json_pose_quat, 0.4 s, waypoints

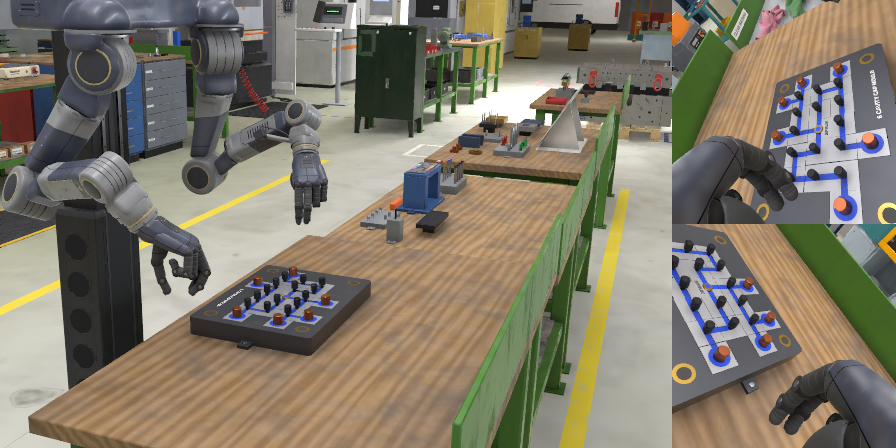R 281 -289 133, 0 0 -100, 86 51 1, 29, tips 15 25 124, 24 69 126, 6 69 125, -10 40 66, -21 39 59. L 328 142 165, 0 0 -100, -51 86 0, 30, tips 15 -24 124, 24 -69 125, 6 -69 125, -10 -40 66, -21 -39 60. Base. Camera 1036 -1453 640, -35 90 -27, 93 37 2
{"right": {"position": [0.281, -0.289, 0.133], "rotation": [0.000, 0.497, 0.868, 0.003], "gripper": 0.029, "thumb": [0.015, 0.025, 0.124], "index": [0.024, 0.069, 0.126], "middle": [0.006, 0.069, 0.125], "ring": [-0.010, 0.040, 0.066], "little": [-0.021, 0.039, 0.059]}, "left": {"position": [0.328, 0.142, 0.165], "rotation": [0.000, -0.262, 0.965, 0.000], "gripper": 0.030, "thumb": [0.015, -0.024, 0.124], "index": [0.024, -0.069, 0.125], "middle": [0.006, -0.069, 0.125], "ring": [-0.010, -0.040, 0.066], "little": [-0.021, -0.039, 0.060]}, "base": [0.000, 0.000, 0.000]}

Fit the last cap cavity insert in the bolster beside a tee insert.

{"right": {"gripper": 0.030, "thumb": [0.015, 0.024, 0.124]}, "left": {"position": [0.327, 0.140, 0.163], "rotation": [0.000, -0.263, 0.965, 0.001], "middle": [0.006, -0.068, 0.125], "little": [-0.021, -0.039, 0.059]}}
